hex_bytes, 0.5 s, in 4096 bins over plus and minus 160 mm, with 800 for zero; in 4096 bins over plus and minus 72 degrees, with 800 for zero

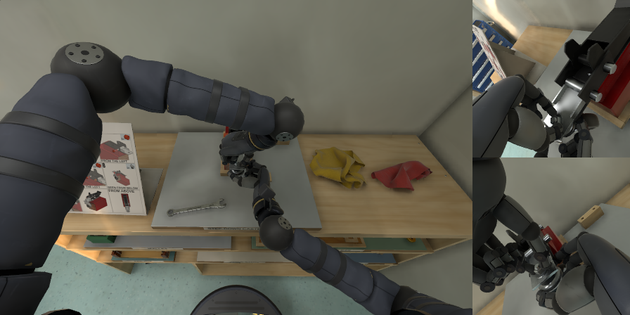R 3 462 347, -75 25 61, 63 1 77, 23, tips 14 20 124, 14 72 125, 6 45 63, -10 43 56, -22 42 51. L 4 432 347, 0 100 0, 90 0 -44, 3, tips 15 -34 123, 16 -60 124, 6 -43 72, -10 -40 64, -21 -39 58. Base. Head 0 50. Camera 607, 0 77 64, 100 0 0

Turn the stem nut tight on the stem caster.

800800800800800800E8A8008008008008008008008008008008008008008008008127F38047FA803A69FFF8087D37EF8028317F08027FE7C38028007C38027F47DC800800800800800
